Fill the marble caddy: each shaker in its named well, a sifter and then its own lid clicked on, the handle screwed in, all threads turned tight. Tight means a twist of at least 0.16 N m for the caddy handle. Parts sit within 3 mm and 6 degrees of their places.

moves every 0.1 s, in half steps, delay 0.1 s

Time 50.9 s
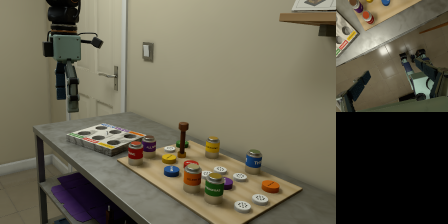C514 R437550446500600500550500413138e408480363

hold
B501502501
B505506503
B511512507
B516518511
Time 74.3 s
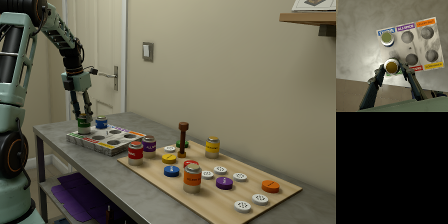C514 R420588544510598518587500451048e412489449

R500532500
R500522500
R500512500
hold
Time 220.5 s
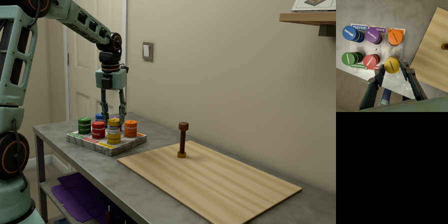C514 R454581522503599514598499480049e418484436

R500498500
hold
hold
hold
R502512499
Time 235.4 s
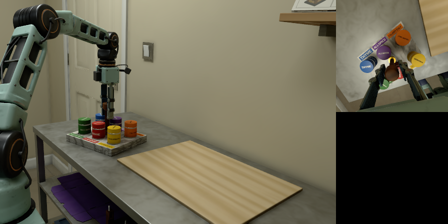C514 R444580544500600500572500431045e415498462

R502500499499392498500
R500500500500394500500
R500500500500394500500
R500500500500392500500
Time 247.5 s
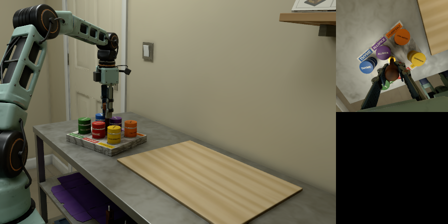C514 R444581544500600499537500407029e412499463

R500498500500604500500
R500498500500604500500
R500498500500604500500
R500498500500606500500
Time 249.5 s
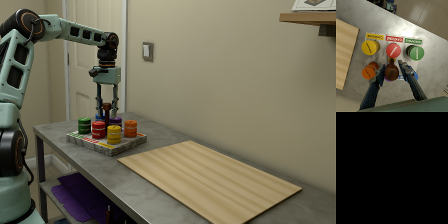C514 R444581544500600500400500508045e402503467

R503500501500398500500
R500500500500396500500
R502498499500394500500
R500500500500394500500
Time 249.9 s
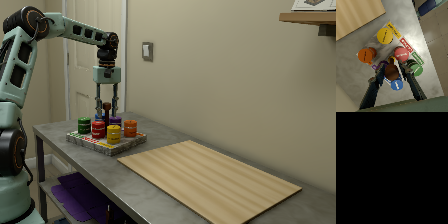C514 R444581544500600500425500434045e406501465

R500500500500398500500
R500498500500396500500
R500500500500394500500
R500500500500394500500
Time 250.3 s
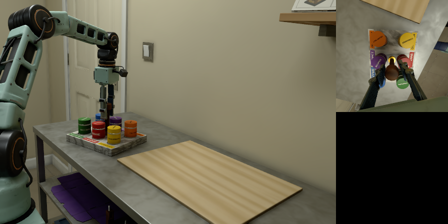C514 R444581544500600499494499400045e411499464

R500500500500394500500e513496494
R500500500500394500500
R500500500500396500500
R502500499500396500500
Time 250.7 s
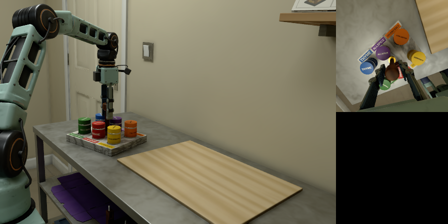C514 R444581544500600500568500427045e414498462

R500500500500396500500
R500500500500396500500
R500500500500396500500
R500500500500396500500
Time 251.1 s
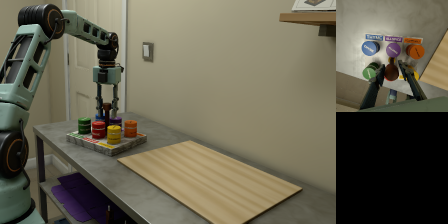C514 R444581544500600500600500497045e419497461

R500500500499396498500
R500500500499394498500
R500500500500396500500e511500495
R500500500500398500500
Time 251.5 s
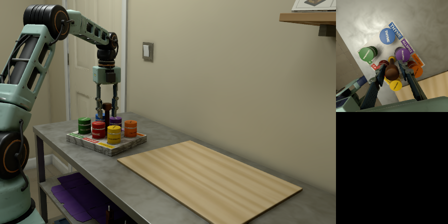C514 R444581544500600500572500570045e422497460

R500500500500396500500
R500500500500394500500
R500500500500396500500
R500500500500398500500
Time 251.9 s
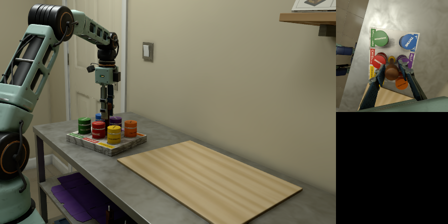C514 R444581544500600500500500600045e426497458

R500500500500396500500
R500500500500404500500
R500500500500440500500
R500500500500478500500
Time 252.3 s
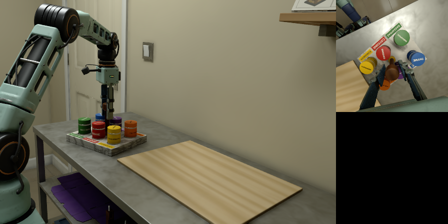C514 R444581544500600500439500580045e430498458

R500500500
R500500500500500500474
hold
hold
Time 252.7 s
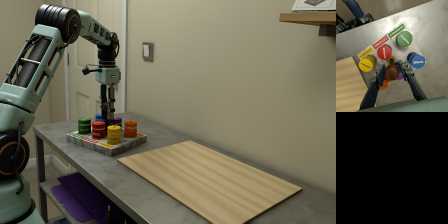C514 R444581544500600500438500578039e430498458

hold
hold
hold
R502500499500508500500
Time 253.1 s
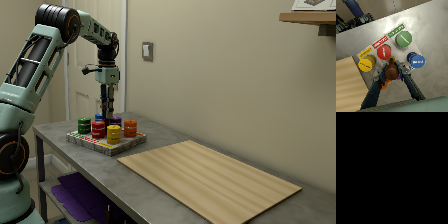C514 R444581544500600500438500578030e430498458

R502498499500544500500
R500498500502584499500
R500496500502602499500
R500496500500604500500e474498504
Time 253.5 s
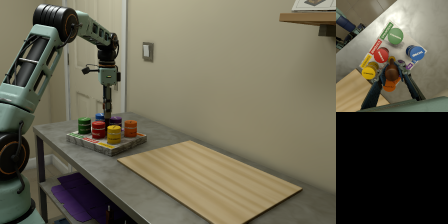C514 R444581544500600500486500599029e427497458

R500496500500604500500
R500496500502604499500
R500496500502606499500
R500496500502604499500
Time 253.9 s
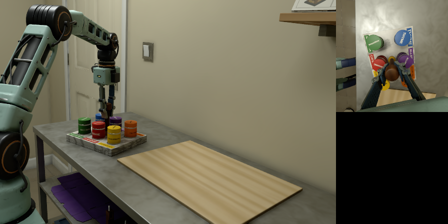C514 R444581544500600500561500579029e423497460

R500496500502606499500
R500496500502604499500
R500496500502604499500
R501496502502604499500
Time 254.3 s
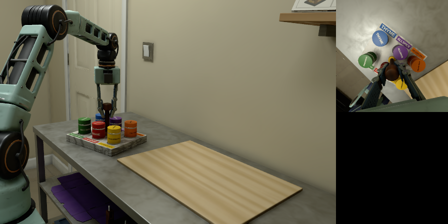C514 R444581544500600499599500511029e419498461

R501496502502604499500
R500496500502606499500e475502506
R500496500502606499500
R500496500500606500500
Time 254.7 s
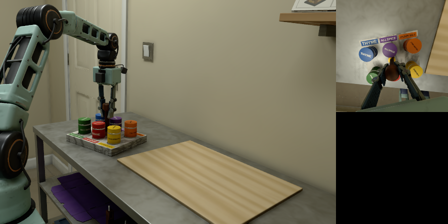C514 R444581544500600499578500437029e415498462

R500496500500606500500
R500496500500604500500
R500496500500606500500
R500496500500604500500
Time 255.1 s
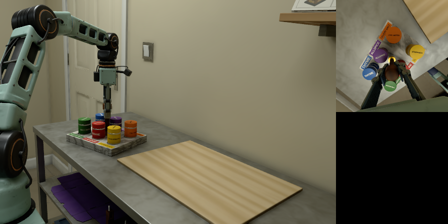C514 R444581544500600499509499400029e411499463

R500496500500606500500
R500496500500604500500e475506509
R500496500500604500500
R500496500500604500500
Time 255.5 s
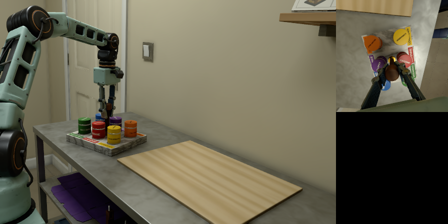C514 R444581544499600499435499424029e407500465

R500496500500604500500
R500496500500604500500
R500496500500604500500
R500496500500598500500
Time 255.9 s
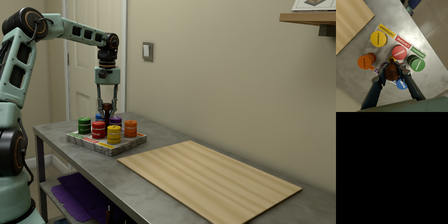C514 R444581544500600500400500493029e403502467

R500496500500562500500
hold
hold
hold
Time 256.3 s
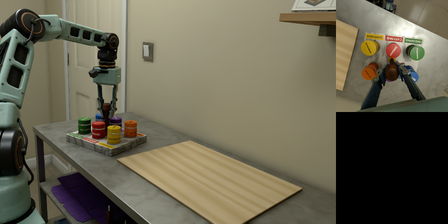C514 R444581544500600500402500520029e401503468

R500496500500500500512
hold
hold
hold
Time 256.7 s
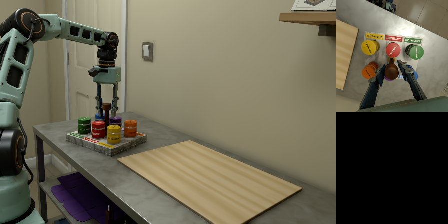C514 R444581544500600500402500520045e401503468

R499502498500476500500
R499502498500436500500e507496496
R502500499500406500500
R500500500500396500500
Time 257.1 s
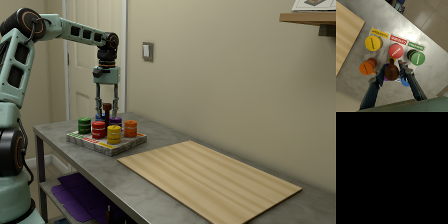C514 R444581544499600500402499479045e403502467

R500500500500396500500
R500500500500396500500
R500500500500398500500
R500500500500398500500
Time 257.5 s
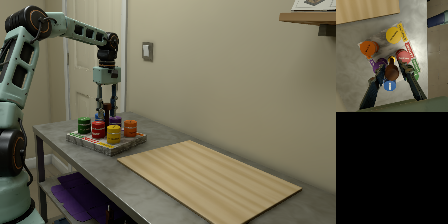C514 R444581544499600499447499415045e408500465

R500500500500398500500
R500500500500398500500
R502498499500398500500
R502500499500396500500e513496494
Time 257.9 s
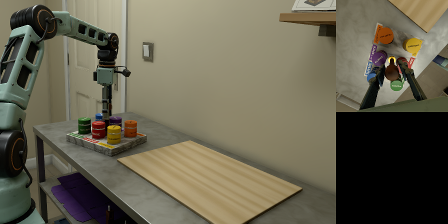C514 R444581544500600499522499403045e412499463

R500500500500398500500
R498500501500396500500
R500500500500398500500
R500500500500396500500
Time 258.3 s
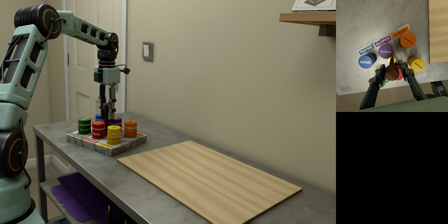C514 R444581544500600499584500446045e416498462

R500500500500396500500
R502500499500394500500
R500500500500396500500
R500500500500400500500
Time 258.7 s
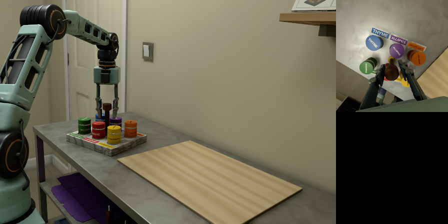C514 R444581544500600500597500523045e420497460

R500500500502400499500
R500500500502396499500e511498495
R500500500499394498500
R500500500499396498500
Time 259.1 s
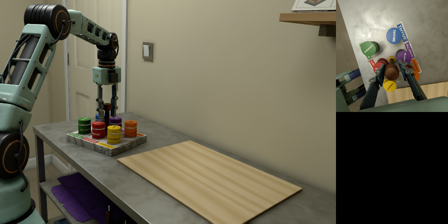C514 R444581544500600500553500585045e423497459

R500500500500398500500
R500500500500396500500
R500500500500422500500
R500500500500462500500
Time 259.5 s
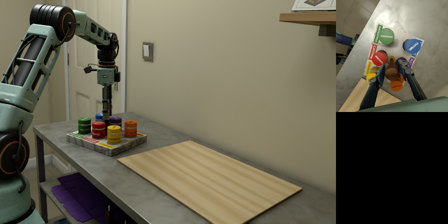C514 R444581544500600501484499599045e427497458

hold
hold
R500500500500502500474
hold
hold
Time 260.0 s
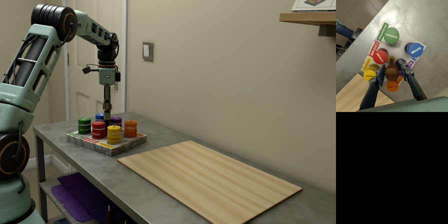C514 R444581544500600501480499598042e427497458

hold
hold
hold
hold
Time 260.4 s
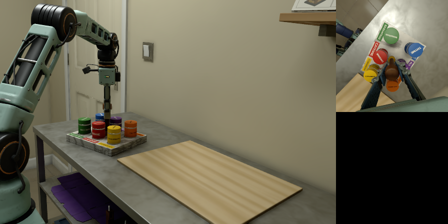C514 R444581544500600500480500598030e427497458

hold
R500498500500524500500
R500498500500566500500
R500498500500594500500
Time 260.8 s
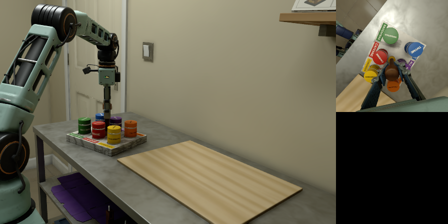C514 R444581544500600500495500600029e426497459

R500498500500602500500
R500498500500606500500
R500498500500606500500e475500506
R500498500502608499500
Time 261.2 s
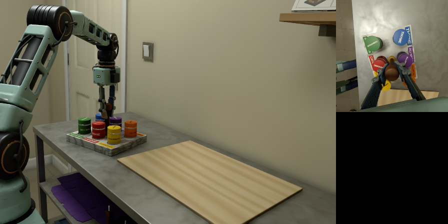C514 R444581544500600500567500574029e422497460

R500498500502604499500
R501498502502606499500
R501498502502606499500
R501498502502606499500
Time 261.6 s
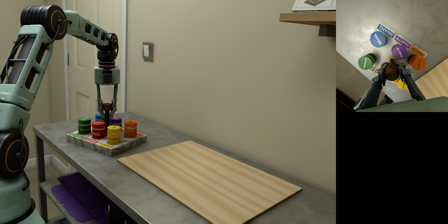C514 R444581544500600499600500504029e418498461

R501498502502604499500
R501498502502606499500
R501498502502606499500
R501496502500606500500e476506508
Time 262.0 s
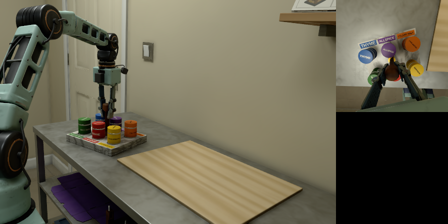C514 R444582544500600499572499431029e415498462

R501496502500606500500
R501496502502592499500
R500496500502570499500
R502496499502554499500
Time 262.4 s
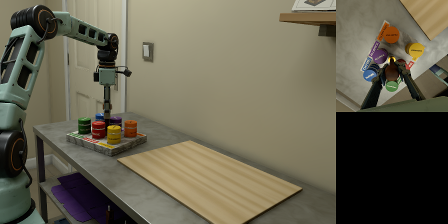C514 R444582544500600499508499400029e411499464

R503496501500550500500
R501496502500550500500
R500496500502550499500
R500496500502550499500
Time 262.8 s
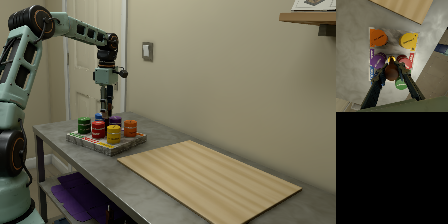C514 R444582544500600499469499405029e409500464

R502496499500550500500
R502496499500550500500
R502496499502550499500
R500496500502542499500
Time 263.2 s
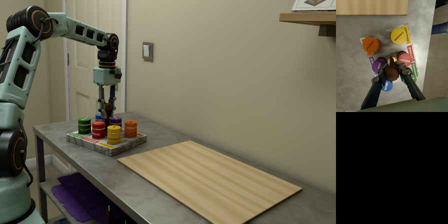C514 R444582544500600499436499423029e407500465

R500496500500530500500
R500500500500488500500
hold
hold
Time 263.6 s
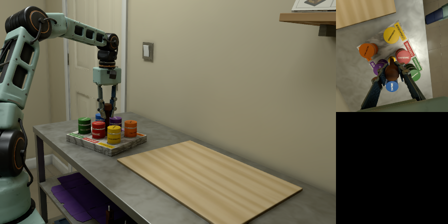C514 R444582544500600499430499428029e407501465

hold
hold
R500500500500508500500
R500500500500516500500
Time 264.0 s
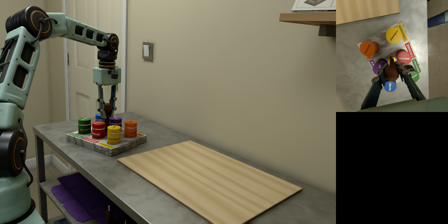C514 R444582544500600499429499429029e407501465

R500500500500514500500
hold
hold
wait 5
R500502500500502500528
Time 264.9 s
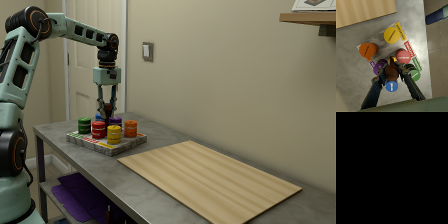C514 R444582544500600499426499433029e407501465

hold
hold
hold
hold
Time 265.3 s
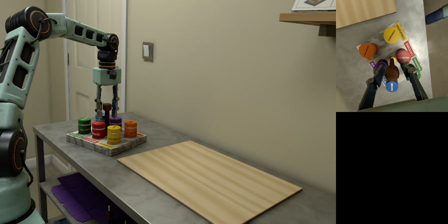C514 R444582544500600499425499433061e407501465

hold
R500484500500496500500
R499458498500488500500
R501436497500478500500
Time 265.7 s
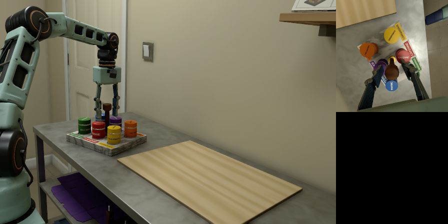C514 R444578544500600499428499430061e407500465

R502428499500472500500
R499434494500468500500
R495446480500470500500
R490460464500470500500
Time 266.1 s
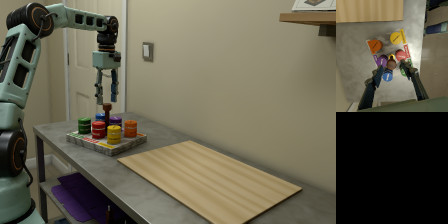C514 R444563542500600500446500416061e409497461

R487472452500466500500
R485480441500464500500
R484484437500464500500
R482488433498466501500
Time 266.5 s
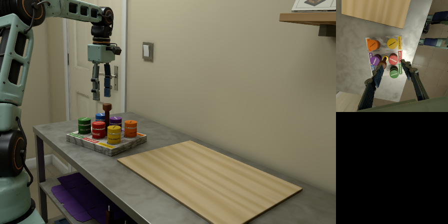C514 R440558530500600501470501405061e408489447

R482492426498466501500
R482494429500470500500
R484494437500476500500
R490498457497486499500
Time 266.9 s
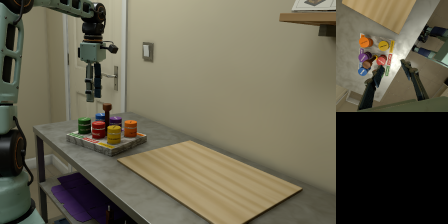C514 R436557515500600501492501400061e409482430

R496500482
hold
hold
hold
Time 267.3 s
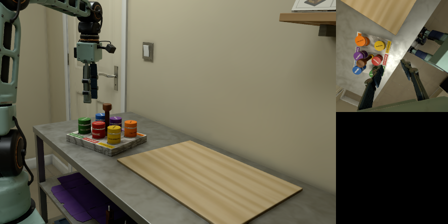C514 R436557512500600500494500400061e409482428

hold
hold
hold
hold
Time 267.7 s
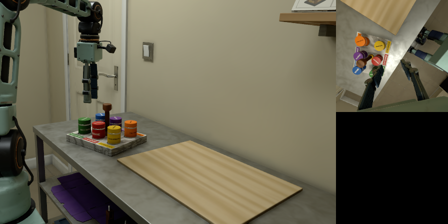C514 R436557512500600500494500400061e409482429

hold
hold
hold
hold
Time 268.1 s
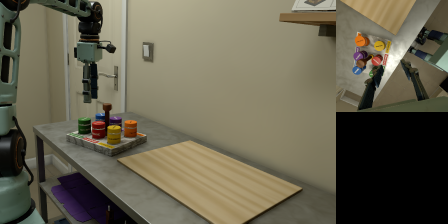C514 R436557512500600500494500400061e409482429

done
